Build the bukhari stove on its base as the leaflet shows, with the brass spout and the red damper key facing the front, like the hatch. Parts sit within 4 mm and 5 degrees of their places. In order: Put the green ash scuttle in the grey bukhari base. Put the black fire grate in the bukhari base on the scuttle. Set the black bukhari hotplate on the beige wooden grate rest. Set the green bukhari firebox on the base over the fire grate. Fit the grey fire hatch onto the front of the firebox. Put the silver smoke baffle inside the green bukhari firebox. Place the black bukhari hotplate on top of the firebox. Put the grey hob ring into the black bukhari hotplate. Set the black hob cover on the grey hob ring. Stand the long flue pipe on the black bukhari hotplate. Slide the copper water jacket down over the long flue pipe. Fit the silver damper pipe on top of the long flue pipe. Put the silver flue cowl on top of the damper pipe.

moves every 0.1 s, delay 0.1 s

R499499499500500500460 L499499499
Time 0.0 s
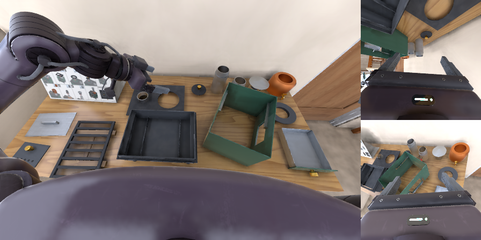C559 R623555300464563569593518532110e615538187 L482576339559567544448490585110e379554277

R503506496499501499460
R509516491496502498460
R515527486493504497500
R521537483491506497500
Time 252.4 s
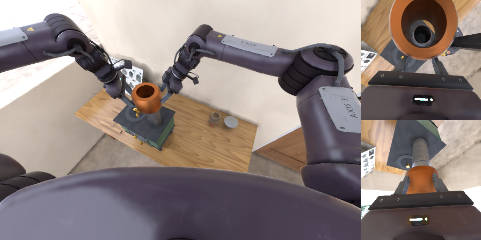C559 R479609346443582488518498402061e576542305 L446608340527596503518498402062e383527278

R485508491 L514510499
R486508492 L515509501
R487508493 L515508502
R486508493e494507502 L515507502
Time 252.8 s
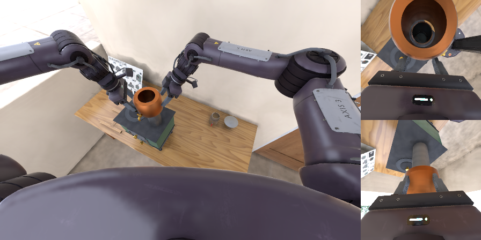C559 R479614346445583489519500402061e575544305 L446614339529596505519500402062e382531277

R485509492 L514508501e501504504
R485512492 L514511501e504502507
R485516493 L514516502
R486523492 L515522501
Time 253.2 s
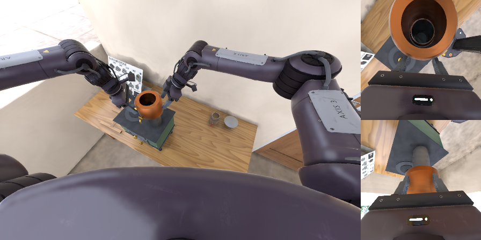C559 R479621346445583489519500402061e574546305 L446620339529596505519500402062e382532278

R486526493 L515525502
R486528493 L515526502
R485527493 L515526502
R485526492 L515525501
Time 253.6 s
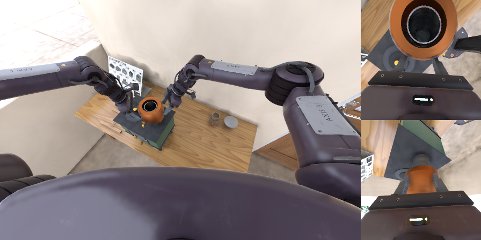C559 R479634346445583489519500402061e572553305 L446633339529596505519500402062e384536281

R485523492 L515522501
R486520492 L515518501
R486516493 L515514502
R486510493 L515509502
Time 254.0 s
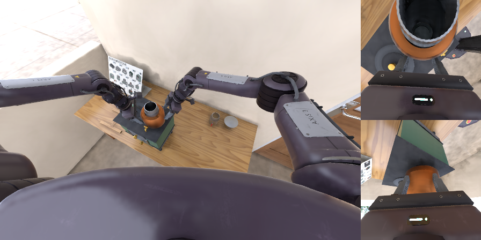C559 R479646346445583489519500402061e569559305 L446646339529596505519500402062e386541284

R486505493 L515504502
R486500493 L515499502
hold
hold
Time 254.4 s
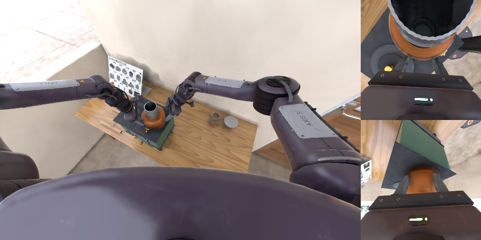C559 R478650346444582490519500402061e568562304 L446650339529596506519500402062e386543286

R493496494 L508495500
R501495495 L500495498
R508495497 L493494497
R514496499 L489495496
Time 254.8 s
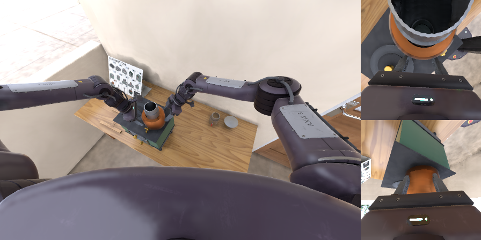C559 R479650345443581489519501402060e570562304 L446650339531595506518500402060e385543284

R511498500 L493497496
L498498498
hold
R501499499
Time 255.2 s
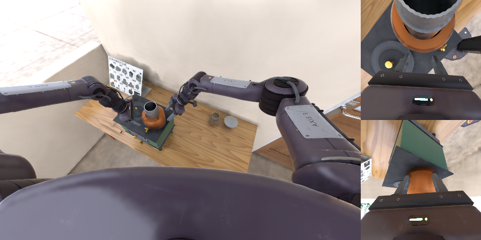C559 R482649346442580489519501402060e573562304 L442648339533594507518500402060e383543281

R502497499 L500498499
R508488500 L497488497
R516478501501499500500 L492478495501499500500
R523468501506494499500e517475501 L481476492500494501500
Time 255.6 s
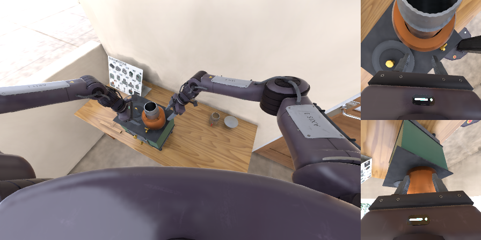C559 R483647346442580489519501402060e574561303 L441647338533594506519500402060e382542279

R526461501510489498534 L472480488499488501500
R526457501514485497500 L468487486499485501500
R525457501517482496500 L467494485499483501500
R526458502519480496500 L467497485499483501500
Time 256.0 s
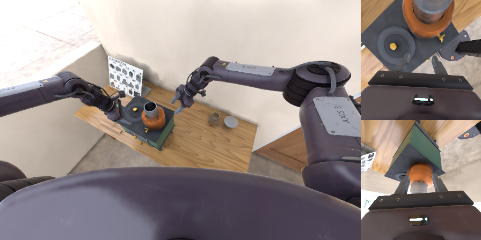C559 R494631348446584493534514407060e584548302 L430638334531595511534500406060e375542267

R527459502519480496500 L467497486500483501500
R528460502518480495500 L467496486500482501500
R530463501517480495500e514467486 L468496485500482501500
R534469502517480495500 L468497485500483501500
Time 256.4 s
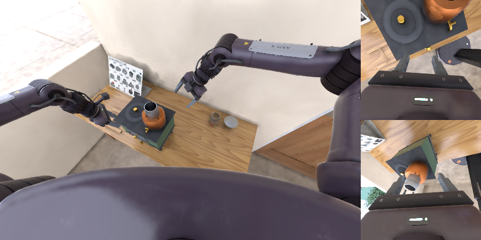C559 R505613349453588502562535429094e593533297 L415637329526595519558500419060e371546251

R538475503517480495500 L467497485500483500500
R543485502517479493500 L467496485501482499500
R548494502516479492500 L468496486501483499500e502510471
R551498503515479492500 L468496486501483499500e504512473
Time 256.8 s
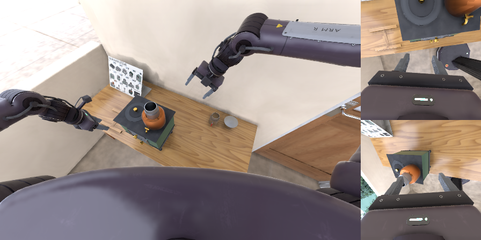C559 R522602350459590512583543463094e603523288 L400636323520595525578500437060e370549235

R552499503515479491500 L470497487501484499500
R552500503515479490500 L477498489501488500500
R552501503514479490500 L485498492501492500500
R552500503513479489500e517506480 L493498496500496500500
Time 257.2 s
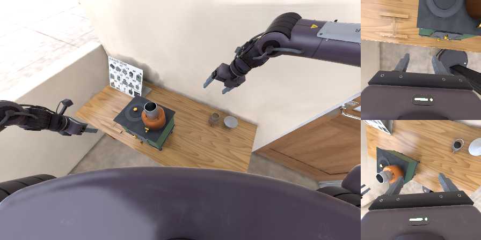C559 R544602352466592521594534501094e612520278 L386636318515594531590500457060e372554224

R552500503513479488500e518513480
R550500503512479488500e516512481
R547500502511481488500e514512483
R537499501509485491500e511510486
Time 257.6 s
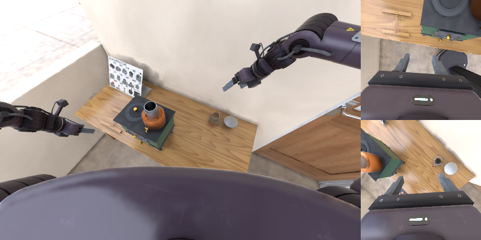C559 R567602354474592529592514537094e620524268 L384635317514594531592499460060e372554223

R526499500506489494500
R513499500503495496500 L500499499
hold
hold
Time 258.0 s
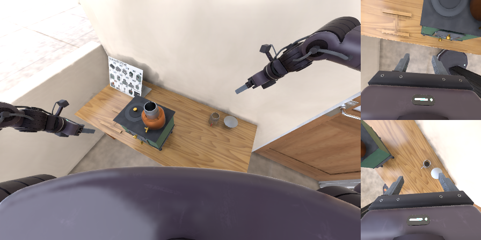C559 R579602354478591534585501553094e623527263 L384635317514594531592500460060e371554223

R500500499500500500500
hold
hold
R501499498
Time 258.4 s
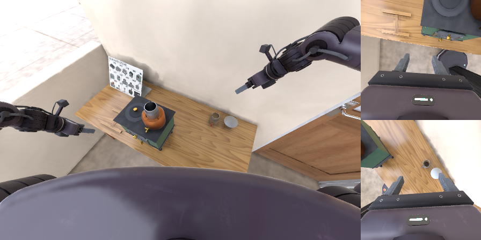C559 R579602354479591534585500553094e624527262 L384635317514594531592500460060e372554223

R501498498 L501499498
R502498498 L501499498
hold
R501500498
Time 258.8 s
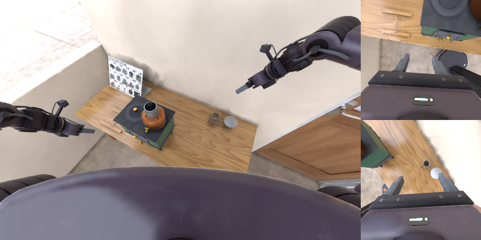C559 R579602354478591534585500553094e624527262 L384635317514594531592500460060e372554223

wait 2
R501500499 L501500499
R501504499e499505501 L501504499e499504501
R500510498e499511501 L500509499e500510501
R500515498e499516501 L501514499e500516501
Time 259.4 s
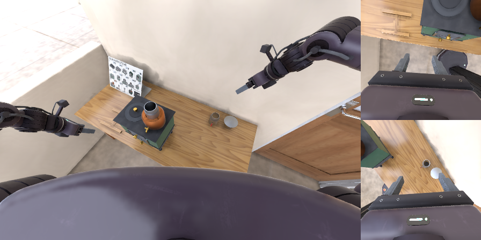C559 R579602354478591534585500553094e624527262 L384635317514594531592500460060e372554223

R501519499e499520502 L501519500e500520501
R501524499e499522502 L501524499e500521502
R501526499e499522502 L500525499e499519502
R500525499e499522502 L500525498e499520502
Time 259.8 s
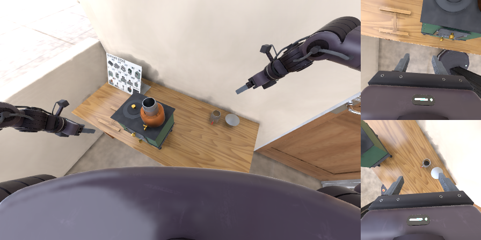C559 R579602354478591534585500553094e624527262 L384635317514594531592500460060e372554223

R500521499e499522502 L500521499e500522501
R501519499e500521501 L501519499e500521501
R501520498e500520501 L501519499e500519502
R501517498e499517501 L501517499e499517502
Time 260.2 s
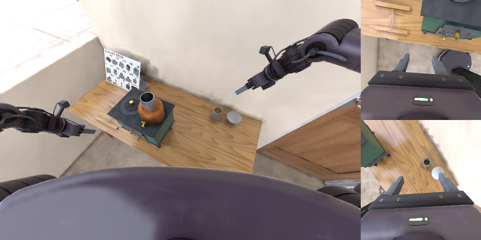C559 R579603354478591534585500553094e624528262 L384636317514594531592500460060e372554223

R500518499e499519501 L500518499e499518502
R500520499e499521502 L500520499e500521501
R501521499e499520502 L500520499e500520501
R501519499e499519501 L501519499e500519501
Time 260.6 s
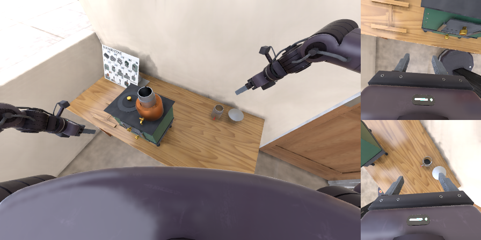C559 R579603354478591534585500553094e624528262 L384636317514594531592500460060e372554223

R500519499e499520501 L501519499e500520502
R500519499e499521501 L500519499e500520501
R501521499e499522502 L500521499e500521501
R501520499e499521501 L501520499e500521502
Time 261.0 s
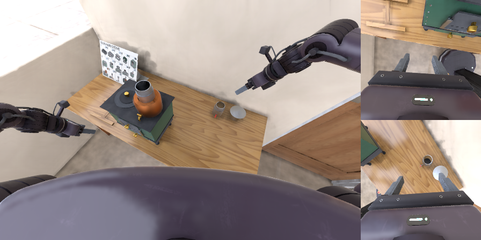C559 R579603354478591534585500553094e624527262 L384636317514594531592500460060e372554223

R501518499e499520501 L501517499e500521501
R500514499e499518501 L501513499e500521500
R500508499e499512501 L500508499e500513501
L500503499
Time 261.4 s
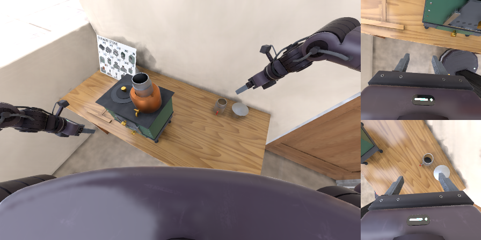C559 R579602354478591534585500553094e624527262 L384635317514594531592500460060e372554223

hold
R501501498
hold
hold
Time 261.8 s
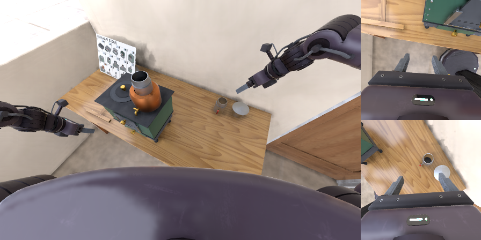C559 R579601354478591534585500553094e624527262 L384634317514594531592500460060e372554223

hold
Re497493502
Re495486502
Re494483501
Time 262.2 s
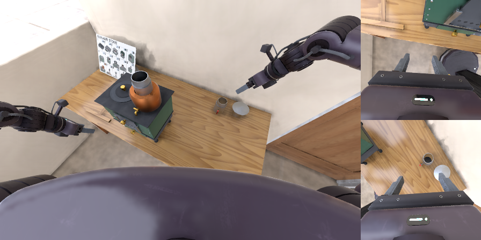C559 R579602354479592534585500553094e623526262 L384634317514594531592500460060e372554223

R500499499e494483501
Re493483502
Re492483502
hold
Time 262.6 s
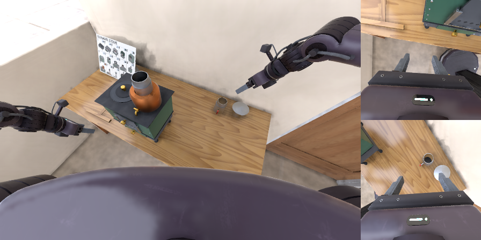C559 R579602354478591534585500553094e621519262 L384635317514594531592500460060e372554223

Re497495501
hold
hold
R501499512e496504512
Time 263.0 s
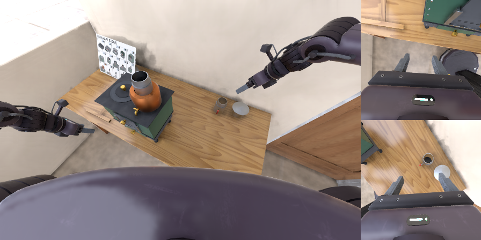C559 R579601354478591534585500553094e619515262 L384635317514594531592500460060e372554223

R502500527e492509523
R501504538e487513532
R501511542e484519536
R501527531501500500500e489528530
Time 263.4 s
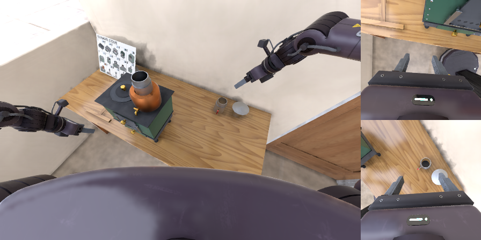C559 R579602365478592534585500553094e616519271 L384635317514594531592500460060e372554223

R501544515e495532520
R502551504501501500500
R502552500
R501552500
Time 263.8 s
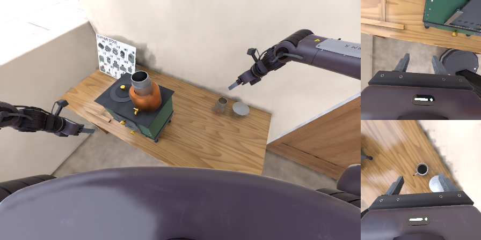C559 R580619374479592534585500553094e613531281 L384635317514594531592500460060e372554223

R501550499e496531509
R501539499e496526507
R501526498
R500512499
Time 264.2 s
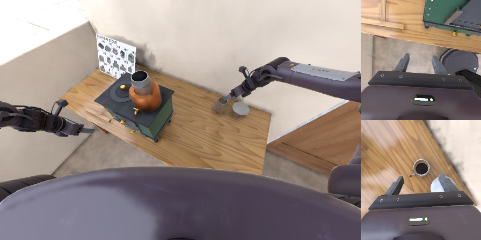C559 R580641374479592534585500552094e611542284 L384634317514594531592500460060e372554223

hold
hold
hold
hold
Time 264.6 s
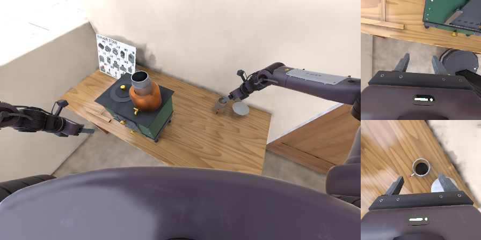C559 R580644374479591535585500552094e611544285 L384635317514594531592500460060e372554223

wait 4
R498509503
R496518506
R495522507
R495521507501501500500
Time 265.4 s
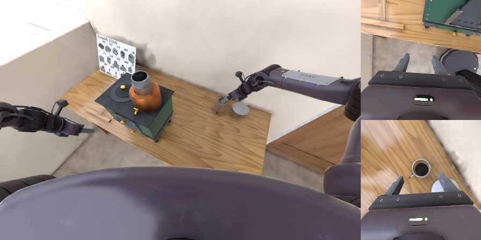C559 R579648376479591534585500552094e608547288 L384635317514594531592500460060e372554223

R495519506
R495518506
R496518506
R496518506
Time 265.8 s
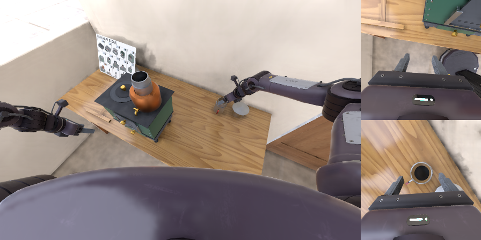C559 R576657379479591535586500552094e603553292 L384635317514594531592500460060e372554223

R497516506
R497514505
R499508502 L501499499
hold
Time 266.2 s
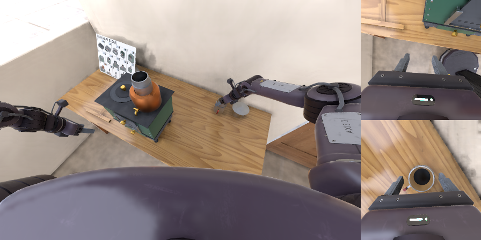C559 R575665382479591535586500552094e597559295 L384635317514594531592500460060e372554223

hold
R500499498500500500462
R500499499
hold
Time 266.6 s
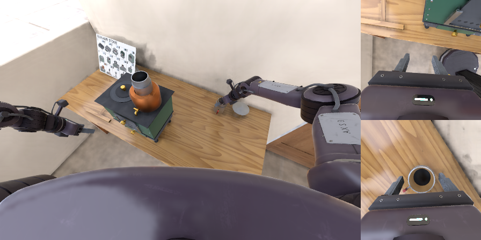C559 R575666383479591535586500552094e597559295 L384635317514594531592500460060e372554223

hold
hold
hold
hold
